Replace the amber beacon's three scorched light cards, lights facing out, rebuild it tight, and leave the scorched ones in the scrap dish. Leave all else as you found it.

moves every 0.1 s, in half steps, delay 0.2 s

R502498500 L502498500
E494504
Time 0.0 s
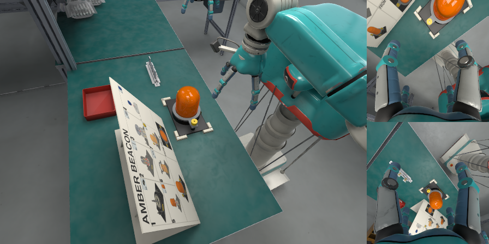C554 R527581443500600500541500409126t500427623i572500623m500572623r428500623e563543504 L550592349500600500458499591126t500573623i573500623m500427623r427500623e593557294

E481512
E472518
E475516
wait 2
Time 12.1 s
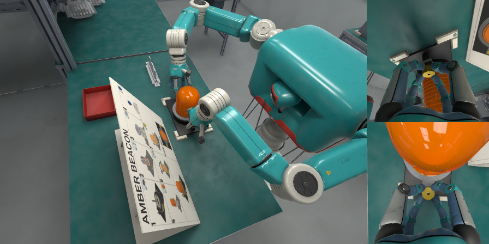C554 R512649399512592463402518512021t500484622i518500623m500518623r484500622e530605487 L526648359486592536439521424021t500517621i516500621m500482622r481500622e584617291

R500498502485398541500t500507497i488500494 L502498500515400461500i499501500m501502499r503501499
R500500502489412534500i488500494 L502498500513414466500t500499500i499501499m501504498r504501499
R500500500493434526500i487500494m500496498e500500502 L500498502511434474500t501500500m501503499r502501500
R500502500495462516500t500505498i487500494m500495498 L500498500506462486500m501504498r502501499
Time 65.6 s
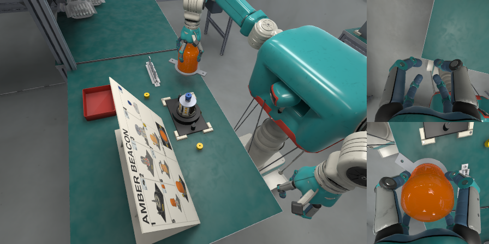C554 R519632434500600500417500556087t500448624i550500623m500549623r451500623e546582502 L582618283500600500402500519036t500525623i525500623m500475623r475500623e641583246

R502544500500496500500i482501498r519501498
R500528500i482501498r519501498
R502518502i482502498r519502498
R502504500i482502498r519502498
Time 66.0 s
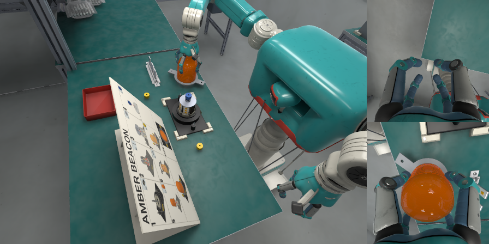C554 R519643434500600500415500553087t500448624i550500623m500549623r451500623e546583502 L582618283500600500402500519036t500525623i525500623m500475623r475500623e641583246

Ri482502498r519502498
Ri482502498r519502498
Ri482502498r519502498
R502500500i482502498r519502498
R502504500i482502498r519502498
R502508500i482502498r519502498
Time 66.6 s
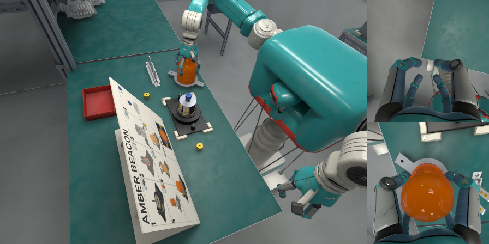C554 R520644434500600500416500554087t500448624i550500623m500549623r451500623e546584502 L582618283500600500402500519036t500525623i525500623m500475623r475500623e641583246

R500508500i482502498r519502498
R500506502i482502498r519502498
R502496500i482502499r519502498
Ri482502499r519502498
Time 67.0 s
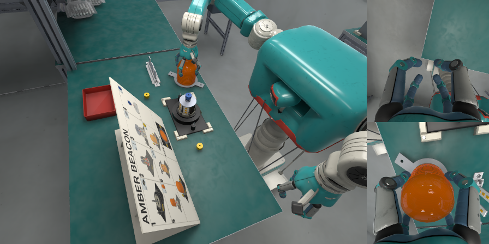C554 R519646434500600500416500553087t500448624i550500623m500549623r451500623e545584502 L582618283500600500402500519036t500525623i525500623m500475623r475500623e641582246

Ri482502499r519502498
R502496502i481502498r519502498
Ri481502498r519502498
Ri481502498r519502498
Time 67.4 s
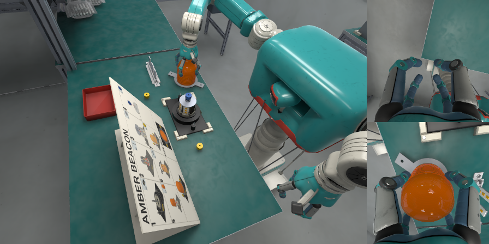C554 R520645434500600500416500553087t500448624i550500623m500549623r451500623e545584502 L582618283500600500402500519036t500525623i525500623m500475623r475500623e641583246

Rt500503500i490501500m500490500r511501500
Rt500501500i499500500m500499500r501500500
Rt500499500i501500500m500501500r499500500
Rt500497500i502500500m500502500r497500500
Rt500496500i503500500m500503500r497500500
Rt500493500i507500500m500508500r492500500
Ri507500500m500509500r492500500
Rr494500500
Rm500503500
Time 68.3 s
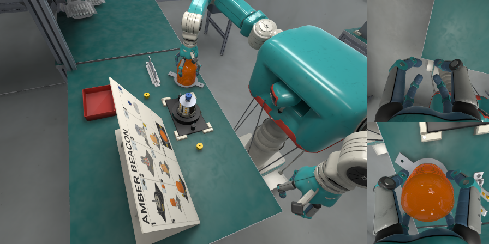C554 R520645434500600500416500554099t500442624i556500623m500555623r444500623e546584502 L582618283500600500402500519036t500525623i525500623m500475623r475500623e641583246

hold
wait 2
R500490500
R502476500
R502458500
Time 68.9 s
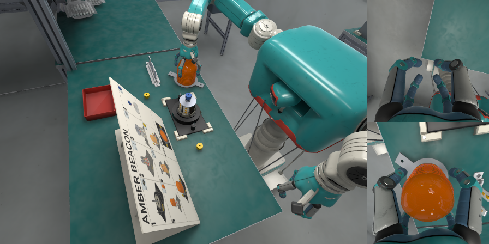C554 R520645434500600500416500554106t500440624i560500623m500560623r440500623e546584502 L582618283500600500402500519036t500525623i525500623m500475623r475500623e641583246

R502442502
R500438502
R500450502
R502468500
